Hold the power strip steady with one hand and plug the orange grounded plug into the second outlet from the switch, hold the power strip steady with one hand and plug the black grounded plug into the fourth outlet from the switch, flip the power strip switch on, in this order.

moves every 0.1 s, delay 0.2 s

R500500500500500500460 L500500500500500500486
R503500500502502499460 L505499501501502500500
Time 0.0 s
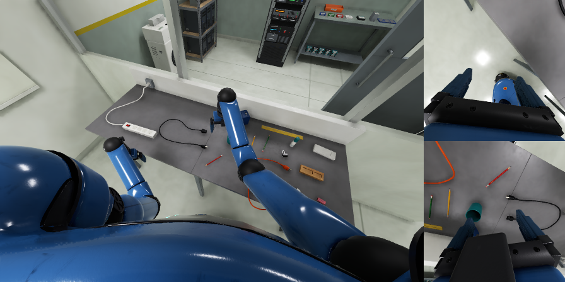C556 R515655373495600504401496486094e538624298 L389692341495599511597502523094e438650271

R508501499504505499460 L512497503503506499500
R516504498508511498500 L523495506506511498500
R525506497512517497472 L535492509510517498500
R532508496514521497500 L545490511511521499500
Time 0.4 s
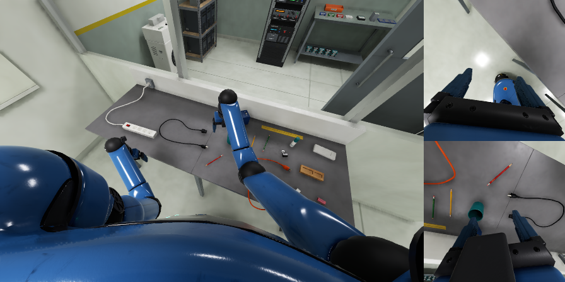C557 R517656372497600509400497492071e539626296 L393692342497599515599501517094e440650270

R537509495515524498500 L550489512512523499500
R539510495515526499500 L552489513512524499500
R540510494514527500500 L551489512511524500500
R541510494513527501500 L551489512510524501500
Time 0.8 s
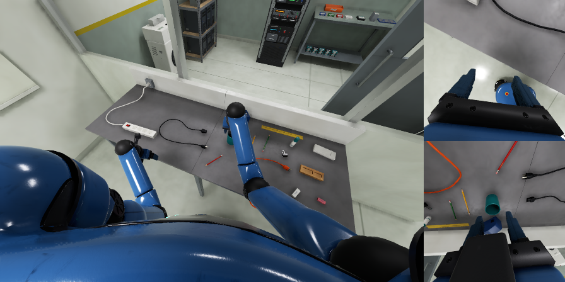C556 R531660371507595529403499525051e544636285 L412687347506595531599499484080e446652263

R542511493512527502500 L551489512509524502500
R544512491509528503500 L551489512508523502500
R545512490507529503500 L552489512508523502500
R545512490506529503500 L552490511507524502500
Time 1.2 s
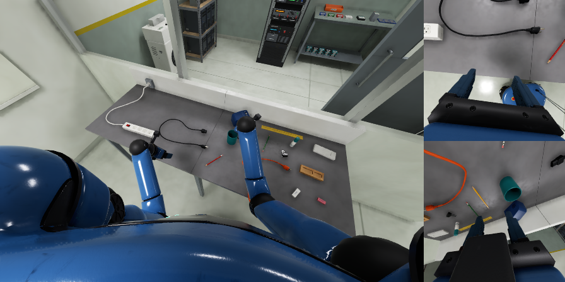C556 R550664368520589541422488562051e550644272 L435683352516590540586507450080e450652257

R545512489504529503500 L551490510506524503500
R545512488501530503500 L552489510505523503500
R544513488499530502500 L552489510504523502500
R543512488497530500500 L551489510503524502500
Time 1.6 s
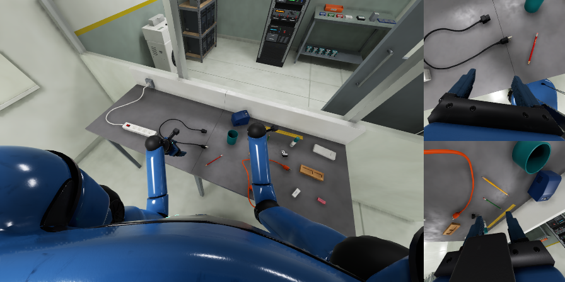C556 R570670363533587536458479588051e554646267 L458678357527587541563516424080e450652257

R541511487495529499500 L551490510502524502500
R540511487494529497500 L552490510502524501500
R539510486492529495500 L552490509501524500500
R537509486491528494500 L551489508500525499500
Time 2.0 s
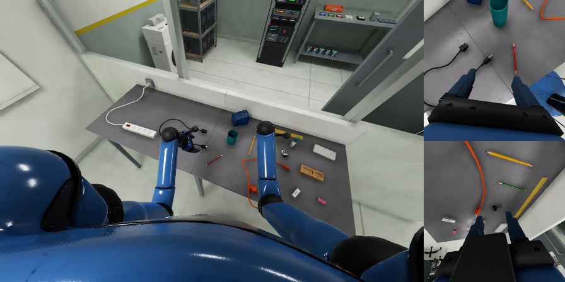C556 R589675357544589514501484599051e558645271 L481673361537587533532522408080e451651266

R535508487490527492500 L551489508499525499500
R532507487489524490500 L549490507499524498500
R529505489489522490500 L545490506498522497500
R523503491491517491500 L536491505498518496500
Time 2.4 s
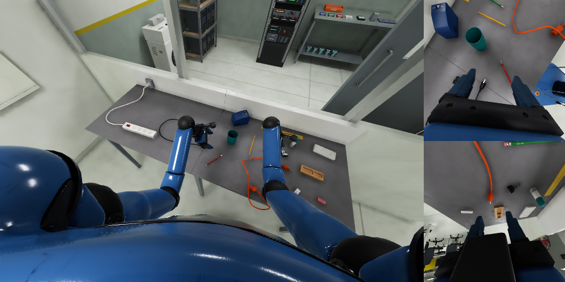C556 R605680351552583480541496591051e563639282 L504669364547586517495522403080e456648280

R515501493494511493500 L525494503499513497500
R507501495496506496500 L513496501499507498500
L504497500
hold
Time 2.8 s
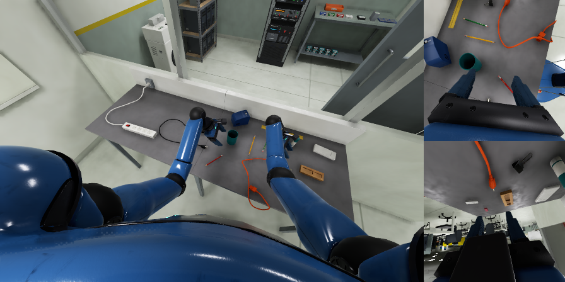C557 R614681347555573458561500579051e567631292 L518666366553585503473520406080e462643291

hold
hold
R501503500500500500500 L500503500
R501509500e500509500 L500509500e500509500
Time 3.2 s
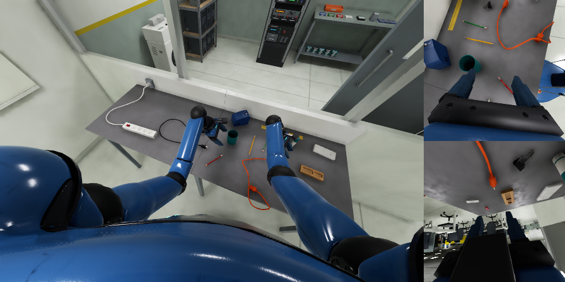C556 R614681347555572457561500579051e568630294 L519666366554584502472520406080e463643293

R500517500e500518500 L500517500e500518500
R500523500e500522500 L500523500e500522499
R500524501e500520501 L500525500e500521499
R500523500e500520501 L500523500e500521499
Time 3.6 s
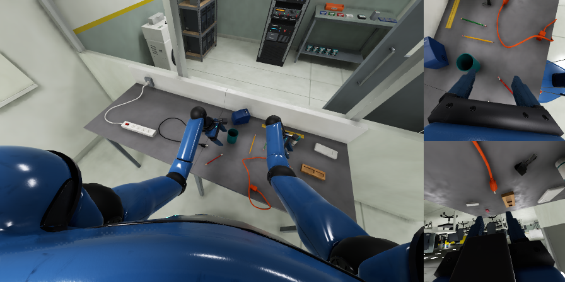C556 R614682347555572457562500579051e568628294 L518666366554584502472520406080e463642293

R500520499e500521500 L500520500e500520500
R500518499e500521499 L500518500e500520500
R500513500e500521499 L500513499e500519501
R499506500e500513499 L499506499e500512501
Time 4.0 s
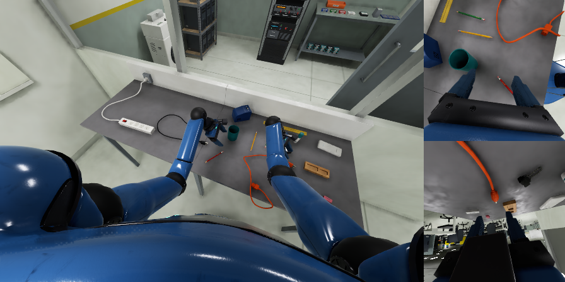C556 R615683347555572457561500579051e568628294 L518668366554584502472520406080e463642293

hold
L500499500
R500500499
hold
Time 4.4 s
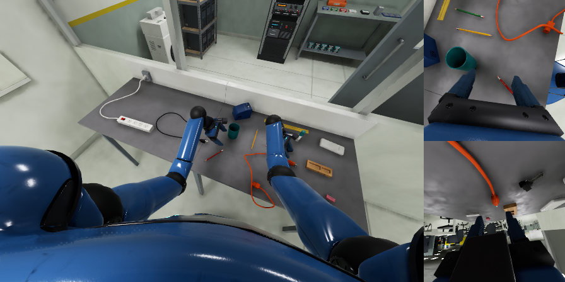C557 R614681347555572457561500579051e567630294 L518666366554584502472520406080e463643293

R501501499
R504505498
R509510496
R515517492
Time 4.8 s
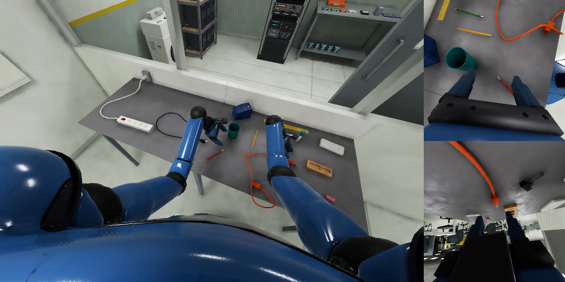C556 R615681347555572457561500579051e568630294 L518666366554584502472520406080e463643293

R519523489
R517526490
R512525493
R507520496
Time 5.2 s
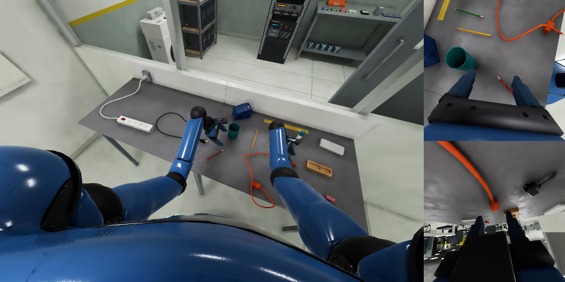C556 R621690343555572457562500579051e570630293 L518666366554584502472520406080e463643293

R503515497501499500500
R501508498
hold
hold
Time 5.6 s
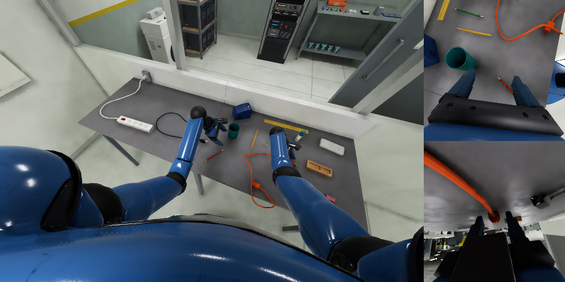C557 R624698341555572458561500579051e572629293 L518666366554584502472520406080e463643293

R500500500500500500460
R500500500500500500460
R500499501500500500460
hold
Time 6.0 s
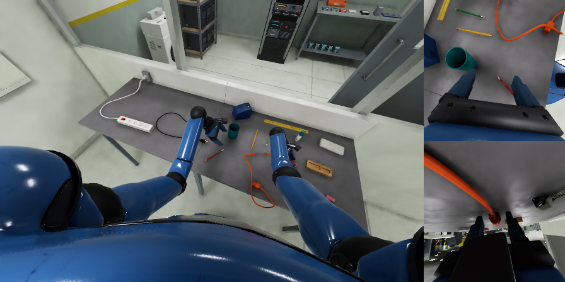C556 R624698341555572458561500579051e572629293 L518666366554584502472520406080e463643293

R500500500500500500460
R500500499500500500468
hold
hold
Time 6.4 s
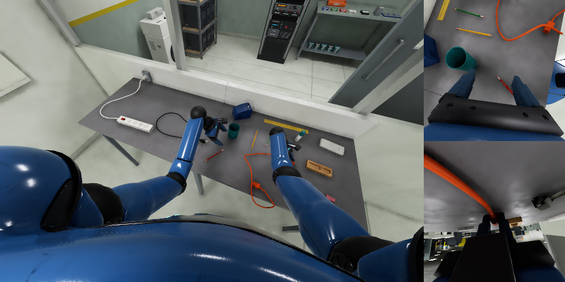C556 R624698341555572458561500579021e572629294 L518666366554584502472520406080e463643293

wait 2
R500492500501500499500
R500482501502500498500
R501468503505500498500
R502457506508499498500
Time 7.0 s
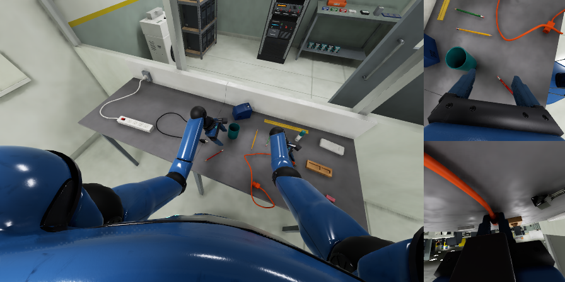C556 R624698341555572458561500579021e572630292 L518666366554584502472520406080e463643293

R503453513513498499500
R504453519516498499500
R506456524517497500500
R506461525518496501500
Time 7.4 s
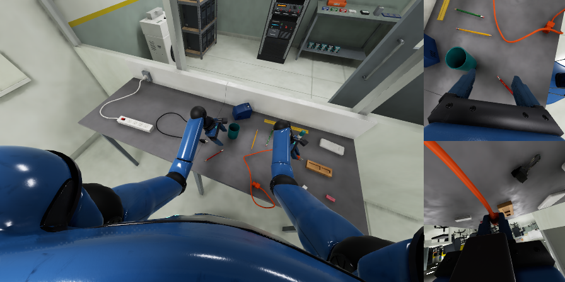C556 R625680345558576469559487579021e570635286 L518666366554584502472520406080e463643293

R505464526518496502500
R504466526518496503500
R504466526519496503500
R504465526519496503500
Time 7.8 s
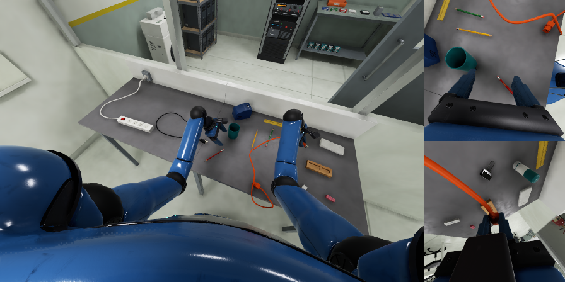C556 R627662356558581494556467576021e571635286 L518666366554584502472520406080e463643293

R502464525518496504500
R502464524518496505500
R502462523518497505500
R500460522518497505500
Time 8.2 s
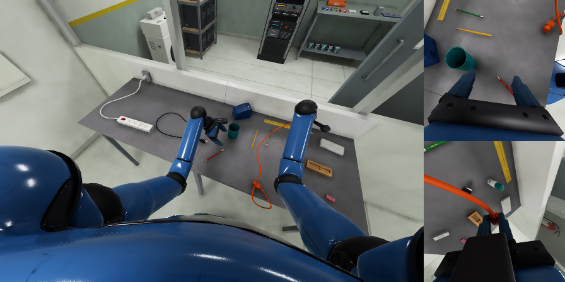C556 R629647367553582520553449568021e574634287 L518666366554584502472520406080e463643293

R499458520518496506500
R499456519517496507500
R498455518517496508500
R497454516517496508500
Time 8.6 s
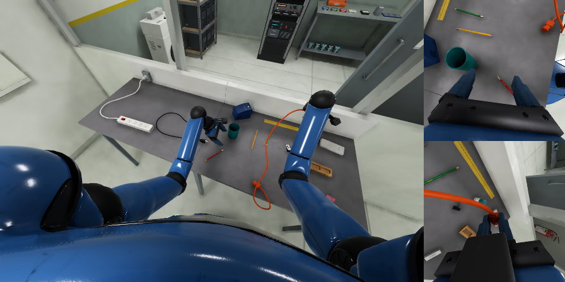C556 R629629377545577545555436555021e579630290 L518666366554584502472520406080e463643293

R495451514516496509500
R494449512515496510500
R492447510515495511500
R491446507514495512500
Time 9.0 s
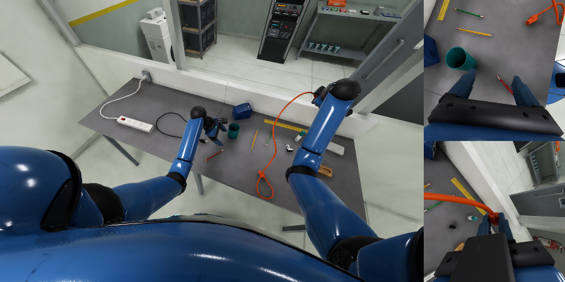C556 R628609384532568566560431541021e584625294 L518666366554584502472520406080e463643293

R490444503513495513500
R488444500511494514500
R486445497509494515500
R485445494508494515500
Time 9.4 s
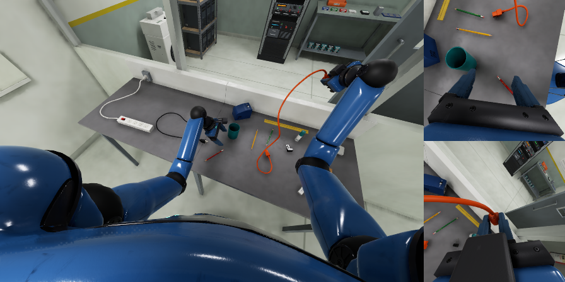C556 R624585388516556581569435531021e592616299 L518666366554584502472520406080e463643293

R484446490506494515500
R483447487505494516500
R482448485504493516500
R481449483502492516500
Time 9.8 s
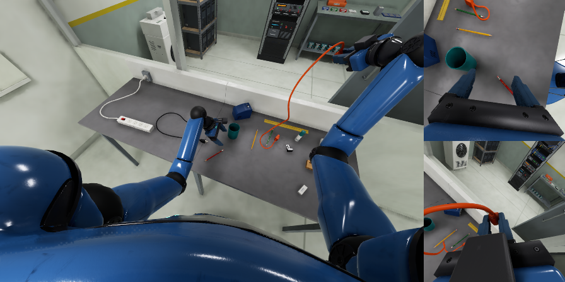C556 R618561385497547588580448531021e600604303 L518666366554584502472520406080e463643293

R480450480501492516500
R480451477500493516500
R478452476498492516500
R478453475497492515500
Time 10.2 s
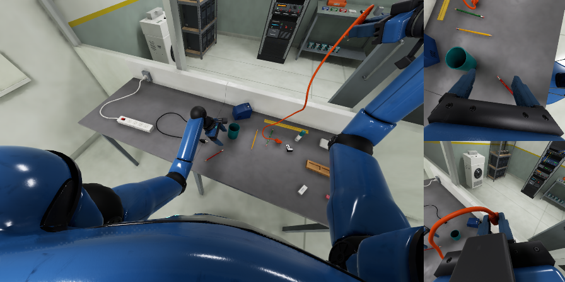C556 R609538378477540588587467538021e607590305 L518666366554584502472520406080e463643293

R479457474497492514500
R481462475497492514500
R485471481498494511500
R491481487498496507500
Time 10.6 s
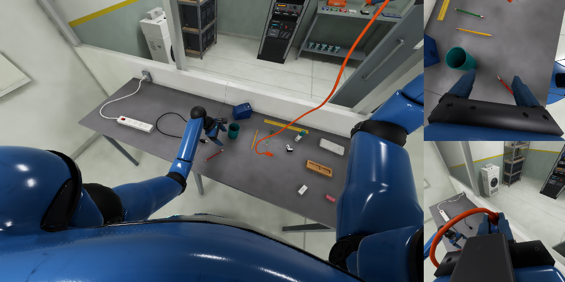C556 R600518367458536583587489549021e614575305 L518666366554584502472520406080e463643293

R495491494
hold
hold
R500499500
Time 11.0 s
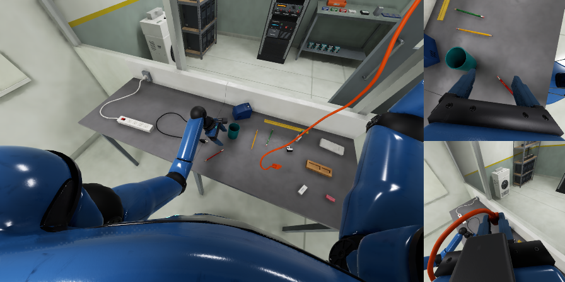C556 R595509361449533579584500554021e616568304 L518666366554584502472520406080e463643293

R500499499
hold
hold
hold
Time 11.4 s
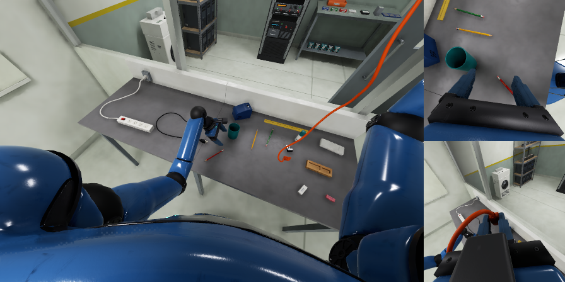C556 R595509361449533579584500554021e616568304 L518666366554584502472520406080e463643293

hold
hold
hold
hold
